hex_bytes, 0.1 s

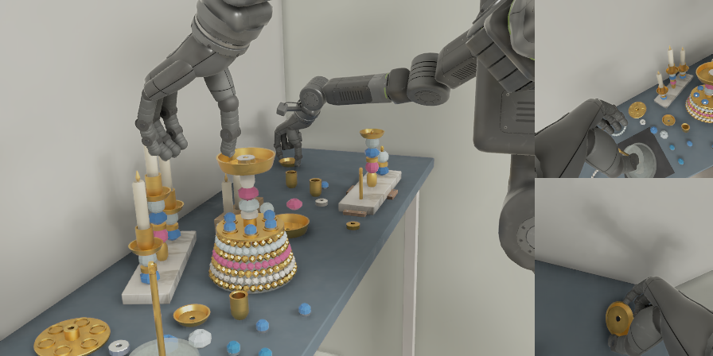R 34 502 1650, 0 100 0, -62 0 78, 34, tips 15 12 124, 15 78 125, 7 44 66, -10 41 58, -21 40 53. L -83 182 679, 8 98 18, 91 0 -41, 47, tips 15 -16 124, 21 -78 126, 4 -78 125, -12 -78 122, -27 -80 109. Base. Camera 518, -2 32 95, 100 5 0

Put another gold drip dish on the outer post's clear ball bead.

800800800800800800CCB8008008008008008008008008008018097ED80080080080080080080080080080E800800800800800800800800800800800800800800800800800800
